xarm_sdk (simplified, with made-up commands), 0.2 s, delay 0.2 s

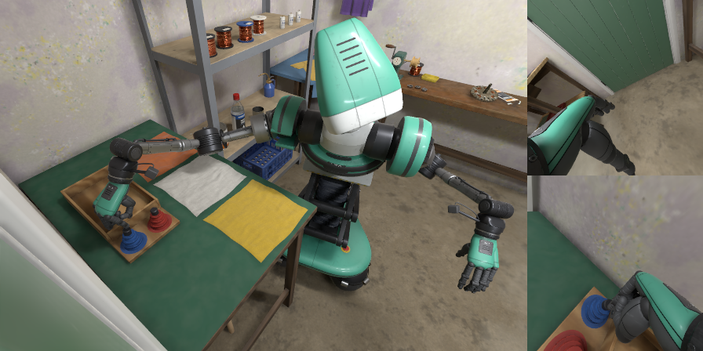R 667 -504 875, 1 0 -100, 100 -9 1, 0, tips 21 43 80, 18 44 123, 6 44 74, -10 40 66, -22 38 60. L 310 460 684, 0 0 -100, -100 0 0, 96, tips 15 12 123, 21 -106 124, 4 -106 125, -13 -107 122, -28 -104 102. Base. Camera 930 43 1488, -67 -29 -68, -39 92 -1
right.set_servo_cartesian([667.0, -504.1, 875.2, 179.2, 0.0, 84.8])
right.set_gripper_position(0)
right.move_thumb(21.2, 43.4, 80.5)
right.move_index(17.9, 44.0, 123.2)
right.move_middle(6.1, 43.9, 74.5)
right.move_ring(-9.7, 40.2, 65.9)
right.move_little(-22.0, 38.3, 60.1)
left.set_servo_cartesian([309.9, 460.2, 683.9, -180.0, 0.0, -90.0])
left.set_gripper_position(850)
left.move_thumb(15.0, 12.0, 123.1)
left.move_index(21.1, -105.6, 124.2)
left.move_middle(4.0, -106.2, 125.3)
left.move_ring(-12.6, -106.9, 121.5)
left.move_little(-28.2, -104.4, 102.2)
base.move(0.0, 0.0, 0.0)

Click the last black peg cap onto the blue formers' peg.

right.set_servo_cartesian([668.0, -504.7, 859.1, 180.1, 0.2, 84.9])
right.move_thumb(21.2, 43.7, 80.6)
right.move_index(15.8, 56.2, 126.3)
right.move_middle(6.2, 43.9, 74.4)
right.move_ring(-9.8, 40.2, 65.8)
right.move_little(-22.5, 38.5, 60.5)
left.set_servo_cartesian([311.4, 459.2, 684.4, -180.1, 0.1, -90.0])
